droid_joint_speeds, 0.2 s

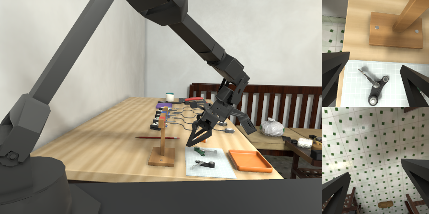R joints -1 -6 101 2 82 3, 397 -469 253, 5 4 -100, 7 100 4, 66. L joints 58 33 85 -23 83 -45, 349 163 82, 16 48 -86, 94 -34 -2, 66. Camera -215 302 278, 98 -8 -18, -8 -100 2

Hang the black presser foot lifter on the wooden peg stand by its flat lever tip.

[0.00, 0.00, 0.00, 0.00, 0.00, 0.00, 0.00, 0.00, 0.01, 0.00, 0.00, 0.00, 0.00, 0.09]
